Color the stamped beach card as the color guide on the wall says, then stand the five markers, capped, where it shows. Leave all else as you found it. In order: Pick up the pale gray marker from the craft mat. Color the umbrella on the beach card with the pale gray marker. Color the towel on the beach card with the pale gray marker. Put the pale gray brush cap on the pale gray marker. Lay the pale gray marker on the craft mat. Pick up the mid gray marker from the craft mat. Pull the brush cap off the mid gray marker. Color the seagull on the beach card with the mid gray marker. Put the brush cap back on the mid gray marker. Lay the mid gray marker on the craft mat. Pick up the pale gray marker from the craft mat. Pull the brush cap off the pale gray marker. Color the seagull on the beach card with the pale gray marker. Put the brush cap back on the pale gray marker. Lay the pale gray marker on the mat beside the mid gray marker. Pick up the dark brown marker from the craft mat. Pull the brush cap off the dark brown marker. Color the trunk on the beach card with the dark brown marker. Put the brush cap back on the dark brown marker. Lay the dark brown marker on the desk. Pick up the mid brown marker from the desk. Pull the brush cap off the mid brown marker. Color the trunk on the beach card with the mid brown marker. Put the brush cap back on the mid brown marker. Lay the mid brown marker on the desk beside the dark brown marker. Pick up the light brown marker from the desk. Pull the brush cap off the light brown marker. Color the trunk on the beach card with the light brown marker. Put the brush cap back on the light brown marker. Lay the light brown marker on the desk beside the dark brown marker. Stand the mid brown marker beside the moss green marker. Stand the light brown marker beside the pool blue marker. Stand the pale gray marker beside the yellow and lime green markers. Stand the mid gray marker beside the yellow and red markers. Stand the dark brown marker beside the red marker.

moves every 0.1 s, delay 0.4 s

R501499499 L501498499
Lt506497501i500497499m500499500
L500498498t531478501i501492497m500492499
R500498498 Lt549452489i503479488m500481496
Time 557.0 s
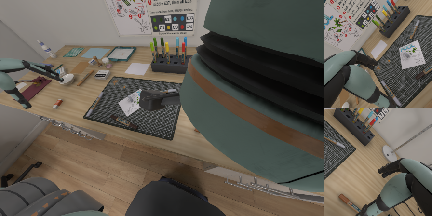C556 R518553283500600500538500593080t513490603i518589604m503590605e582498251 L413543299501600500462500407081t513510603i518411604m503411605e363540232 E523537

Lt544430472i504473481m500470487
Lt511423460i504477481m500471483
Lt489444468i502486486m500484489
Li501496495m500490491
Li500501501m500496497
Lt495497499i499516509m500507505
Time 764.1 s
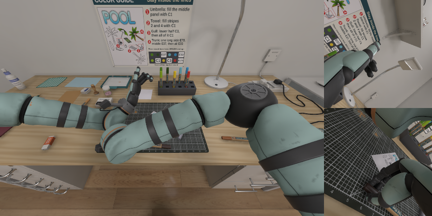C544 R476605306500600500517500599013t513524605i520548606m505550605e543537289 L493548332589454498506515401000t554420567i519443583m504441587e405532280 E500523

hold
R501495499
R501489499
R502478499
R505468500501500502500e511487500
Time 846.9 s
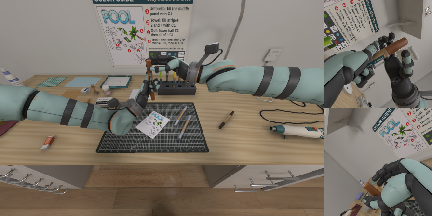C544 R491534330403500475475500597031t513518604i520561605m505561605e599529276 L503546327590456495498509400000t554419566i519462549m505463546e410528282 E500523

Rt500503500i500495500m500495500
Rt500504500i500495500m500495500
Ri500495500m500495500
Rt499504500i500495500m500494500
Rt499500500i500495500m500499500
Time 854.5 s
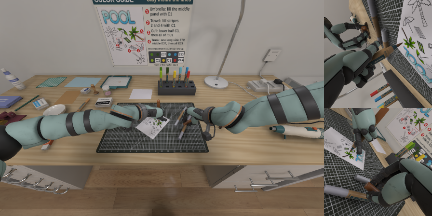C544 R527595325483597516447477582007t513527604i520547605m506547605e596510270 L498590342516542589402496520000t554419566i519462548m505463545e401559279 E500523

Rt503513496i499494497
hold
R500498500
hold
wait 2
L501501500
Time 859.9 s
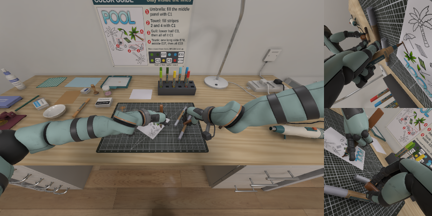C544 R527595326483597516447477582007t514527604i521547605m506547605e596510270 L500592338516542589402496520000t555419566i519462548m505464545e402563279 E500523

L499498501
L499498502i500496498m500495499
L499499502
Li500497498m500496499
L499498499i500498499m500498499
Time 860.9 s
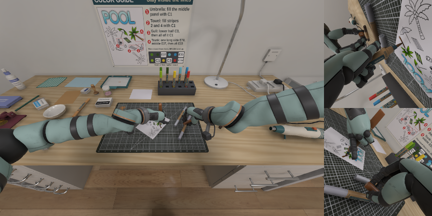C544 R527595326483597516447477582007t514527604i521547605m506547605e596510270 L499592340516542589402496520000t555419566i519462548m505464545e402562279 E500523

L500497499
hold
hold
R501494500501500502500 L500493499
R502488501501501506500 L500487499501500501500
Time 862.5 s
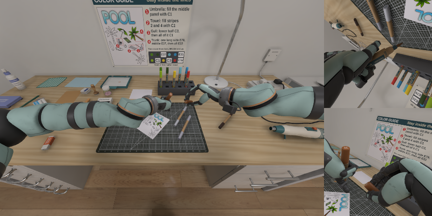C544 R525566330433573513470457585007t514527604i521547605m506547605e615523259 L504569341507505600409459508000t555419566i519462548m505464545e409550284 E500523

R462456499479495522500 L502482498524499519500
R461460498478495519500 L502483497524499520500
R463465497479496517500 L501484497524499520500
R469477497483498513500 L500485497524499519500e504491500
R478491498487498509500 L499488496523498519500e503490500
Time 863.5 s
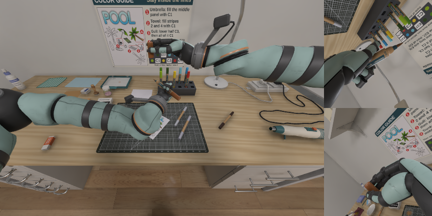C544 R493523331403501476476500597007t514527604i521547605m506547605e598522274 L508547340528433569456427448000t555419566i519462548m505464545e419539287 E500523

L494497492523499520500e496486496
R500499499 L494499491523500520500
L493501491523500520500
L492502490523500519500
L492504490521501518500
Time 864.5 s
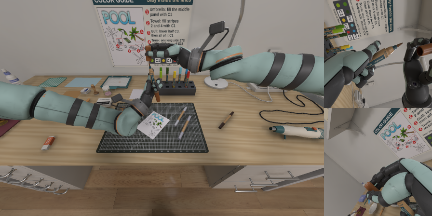C544 R491525330403498476476503597007t514527604i521547605m506547605e599525275 L505546330582443506496484401000t555419566i519462548m505464545e413527283 E500523

hold
hold
R499501499502499499500t501515494i498494498
R499504500503498498500t501516494m499493497
R499507500503499498500
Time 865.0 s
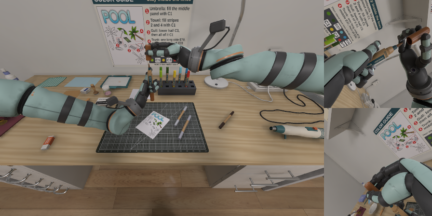C544 R491524330403498476476503597007t514527604i521547605m506547605e599524275 L503548327591458495497504400000t555419566i519462548m505464545e412523281 E500523

R499510499502499499500i498493498
R499512499
R500511499501500500500
R500509499t501514495i499491497
R500506498
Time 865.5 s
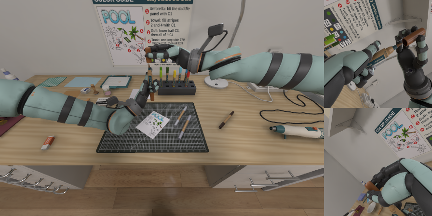C544 R491527331403501474474501597007t514528604i520548605m506548606e598525275 L503548327591458495497504400000t555419566i519462548m505464545e412523281 E500523

R500505498
R500504499t500511497i499494498m499494498
Rt500504499i499498499m500498499
Rt500499500i499501500m500501500
Ri500502500m500502500
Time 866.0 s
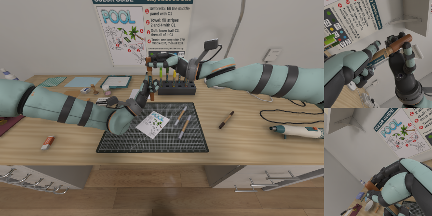C544 R491533331404501474474499596007t514528604i521548606m506548606e599530277 L503548327591458495497504400000t555419566i519462548m505464545e412523281 E500523

Rt500499500i500502500m500502500
Rt500498500i500503500m500503500
Rt500494500i500507500m500507500
Rt499489500i500512500m500512500
Rt499492500m500510499
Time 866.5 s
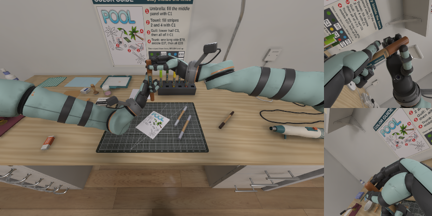C544 R491534331404501474474500596010t514526604i520549606m505549606e599532277 L503548327591458495497504400000t555419566i519462548m505463545e412523281 E500523

Rt499496500i500506499
hold
hold
hold
hold
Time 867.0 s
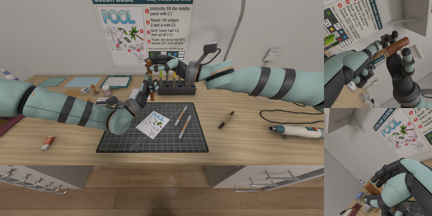C544 R491534331404501474474500596029t513518604i521560606m505560606e599531277 L503548327591458495497504400000t555419566i519462548m505463545e412523281 E500523

R500494498
R499487498
R498477500502500500500
R495469502505502501500
R483466508513505503500
R471470512518509504500
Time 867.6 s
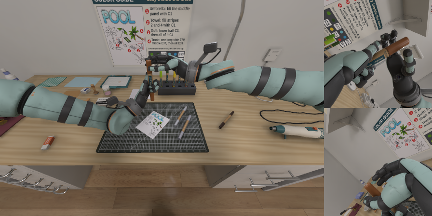C544 R491533331404501474474499596032t513517604i521562605m505562605e599531277 L503548327591458495497504400000t555419566i519462548m505463545e412523281 E500523

R462483506507512503500
R459495496494512501500
R468502489488509500500
R480506488488506499500
R489509491492503499500
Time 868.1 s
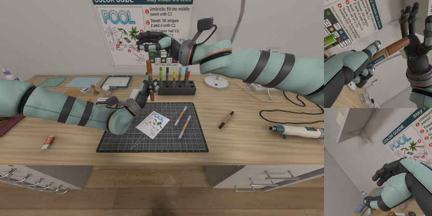C544 R483519335402502481481482596032t513517604i521562605m505562605e592532281 L503548327591458495497504400000t555419566i519462548m505463545e412523282 E500523

R495511496496502500500
R499510498
R500508499
R501505499500500501500 L501497498501500501500
R501503499500500502500 L501496498501500502500
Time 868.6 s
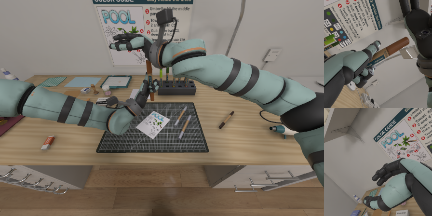C544 R469520332400501495495497600032t513517604i521562605m505562605e580543288 L503547327591458495497504400000t555419566i519462548m505463545e412523281 E500523

R501502499501500503500e497515500 L501496499501500502500
R502502500501499504500e497520500 L501495499501500502500m500497499
R502503500500499504500
R502504501500500505500e495523499 L501494499501500503500m500496499
R501504501500500506500e494525499
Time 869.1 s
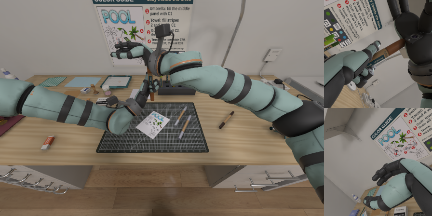C544 R469525332400500496496499600032t513517604i521562605m505562605e579548288 L503547327591459495497505400000t555419566i519462548m505463545e412523281 E500523

R501504500 L502492498501500503500i500496498m500495499
R501505500
hold
R500505500501500506500
hold
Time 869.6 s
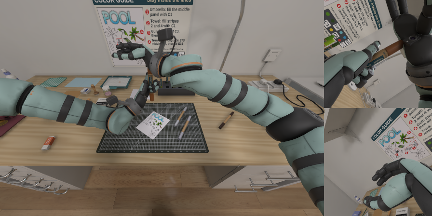C544 R469525332400497496496498600032t513517604i521562605m505562605e578553288 L503548328592460495496505400000t554419566i519462548m505464544e412523281 E500523

hold
hold
R499503499500499503500 L501496498501500502500
R498501498500499501500 L500498498501500501500
R498499498500499501500 L500502499500499501500
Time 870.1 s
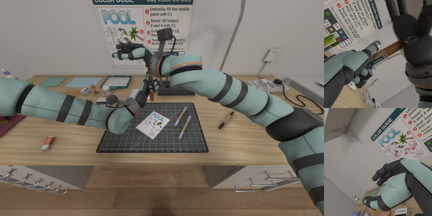C544 R469525332400498496496498600032t513517604i521562605m505562605e578553288 L503547327591460495496504400000t554419566i519462547m504463544e412522281 E500523

R500498498500500500500 L500506499
R505497498 L500509499500500501500
R511497498 L500509499
R521498497 L500505499i501497499m500496499
R531497496 L501501499
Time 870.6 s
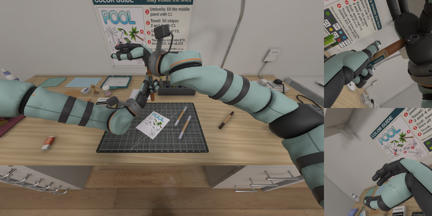C544 R468526332400502496496499600032t513517604i521562605m505562605e579550288 L503548327591458495497505400000t555419566i519462547m505463544e412524281 E500523

R539497496
R541499496e537489482
R532507496500499500500e529495484
R519514497
R508520499
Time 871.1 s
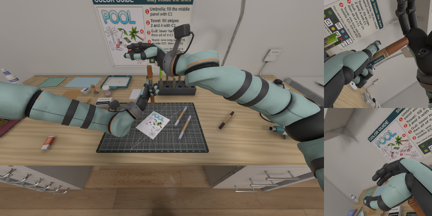C544 R477525331400501496496499600032t513517604i521562605m505562605e587550285 L503551327591459495497505400000t555419566i519462547m505463544e413526282 E500523

R502522499
R500518499
R499511499
R499504498
hold
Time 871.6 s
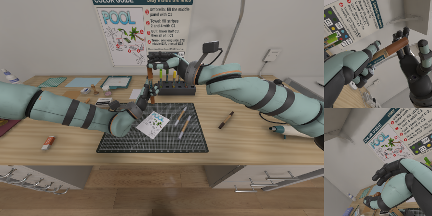C544 R492533330400501496496499600032t513517604i521562605m505562605e600551278 L503551328591459495497505400000t555419566i520462547m505463544e413526282 E500523

R500499499
hold
hold
R500498498
Rt500503500i499499500m500498500
R500498498t500505500i499496500m500495500
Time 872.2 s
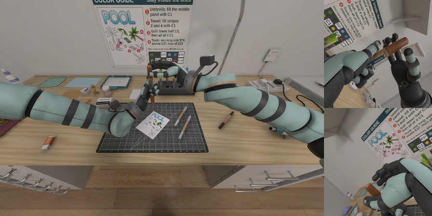C544 R492538331400501496496499600032t513517604i521562605m505562605e600557278 L503551327591459495497505400000t555419566i520462547m505463544e413526282 E500523

hold
Rt500504500m500495500
Rt500503500i500497500m500495500
Rt500503500i500497500m500495500
Rt500503500m500495500
Rt500503500i500497500m500495500
Rt500504500i500497500m500495500
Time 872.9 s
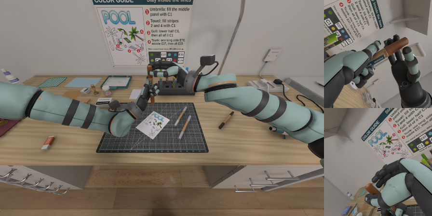C544 R492538330400501496496499600022t513522604i520558605m505556605e600557278 L503551327591459495497505400000t555419566i520462548m505463544e413526282 E500523

Rm500495500
Rt500504500i500497500m500497500
Rt500499500i500497501m500500499
Ri500497501
Ri500496500m500500499
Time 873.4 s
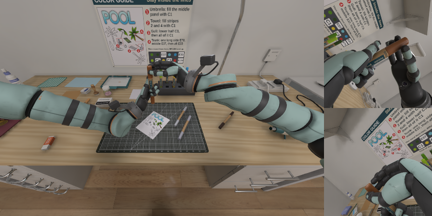C544 R492538330400501496496499600013t513526604i520554605m505550605e600557278 L503551327591459495497505400000t555419566i520462547m505463544e413526282 E500523

Ri500494500
Ri500494500
Rt500503499i500498499 Li500498499m500497499
R500498498t500509498i499497498m500497499
Rt501515496i499495497m499494498 Li500497499
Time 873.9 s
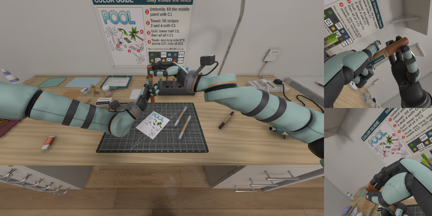C544 R492538330400501496496499600011t513526605i520550606m506550605e600557278 L503551327591459495497505400000t555419566i520462547m505463544e413526282 E500523

Rt501515495i498493497m499494497
R500498499i498491497m499493497 Li500496498m500495499
R500496499t501513496 Li500497498m500496499
R500495499
Li500498499m500498499
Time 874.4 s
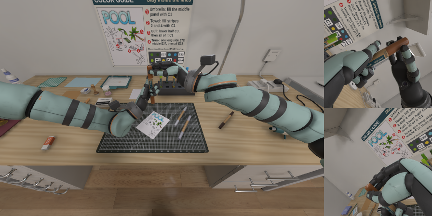C544 R492537330400501496496499600008t513528604i520548605m506549605e600557277 L503551327591459495497505400000t555419566i520462548m505463545e413526282 E500523

R500497498 Lm500497499
Li500497499
hold
Li500496498m500495499
hold
hold
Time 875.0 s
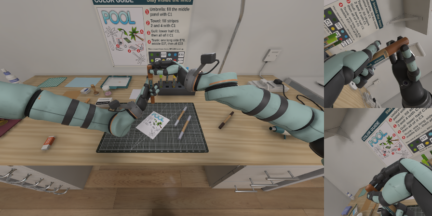C544 R492537330400501496496499600007t512528604i519547605m505548605e600556278 L503551327591459495497505400000t555420566i519462548m505464545e413526282 E500523

Rt503514495i499493497 Li500499498m500498498
Li499500511m500500513
Li499489530m500491533
Li500484531m500480539
L500499499500500499500i500478525m501477530
Li500488510m501485513
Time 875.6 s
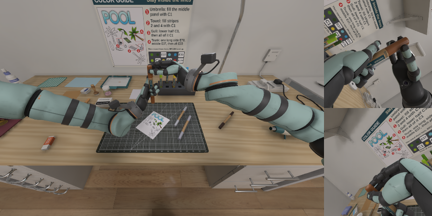C544 R492537330400501496496499600007t512528604i519547605m505548605e600556278 L503551327591460495497505400000t555420566i519462547m505463545e413526282 E500523

Li500493504m499491505
hold
L499498498
hold
L500498499
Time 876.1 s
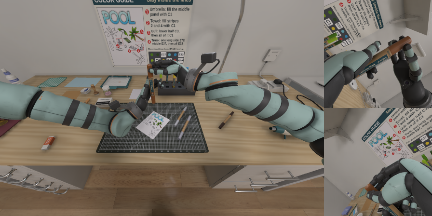C544 R492536330400501496496499600007t513528604i519548605m505548605e601556278 L503551328591459495497505400000t555420567i519445582m505445586e413526282 E500523

hold
L498498500
L494498503
L488498507
L482499512
L481499513
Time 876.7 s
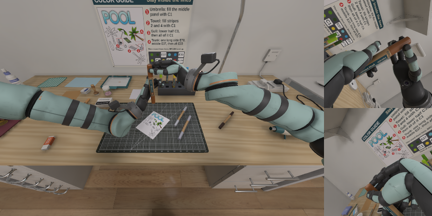C544 R492536330400501496496499600007t513528604i519548605m505548605e601556278 L503551328591459495497505400000t555420567i519443583m504441587e413526282 E500523

L486499509e498500499
L492498504
hold
hold
L500499499
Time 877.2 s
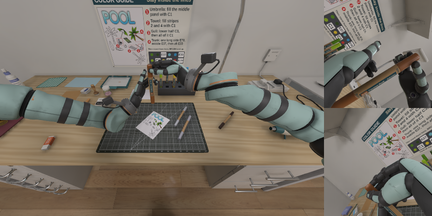C544 R492536330400501496496499600007t513528604i519548605m505548605e600556278 L497551332591459495496505400000t555420567i519443583m504441587e409526281 E500523

Rt500514496m500493497
R500499499501501499500 L500498499
R502500500501501497500 L500498499
R505503501503502494500
R508506503505504489500
R510509505506506485500
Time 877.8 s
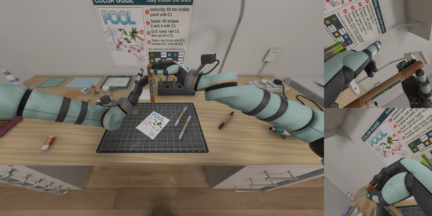C544 R492537330400502496496499600007t513528604i519547605m505548605e601556278 L494552334591459495497505400000t555420567i519443583m504441587e409526281 E500523

R513512506508508481500
R516515507509508477500t502514495i499494498e507476495
R519518507507507476500e506473494
R522520507506506475500
R524521507505504474500
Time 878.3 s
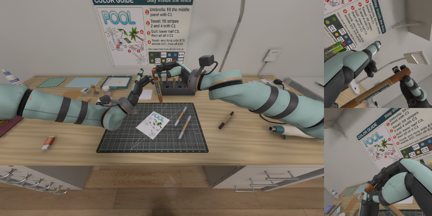C544 R496541333402517503501492600007t512528604i519547605m505548605e603550276 L494552334591459495497505400000t555420567i519443583m504441587e409526281 E500523

R527524506503502473500
R530526505502500473500
R532528504500497474500
R534529503499494474500
R536529501498492475500
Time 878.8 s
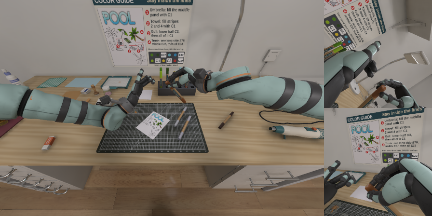C544 R509555338424562519505476597007t513528604i519548605m505548605e607538273 L494552334591459495497505400000t555420567i519443583m504441587e409526281 E500523

R537530500498489477500
R538530499498487479500
R538529498498485481500
R538529496498483483500
R537528495498481484500
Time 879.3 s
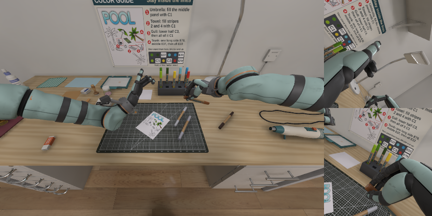C544 R529573340460591513483479596007t513528604i519548605m505548605e610531268 L494552334591459495497505400000t555420567i519443583m504441587e409526281 E500523

R534526495499481486500
R529522495499484489500
R521518496499488492500
R512515497500492495500m499492496
R506513499500496497500e498506504
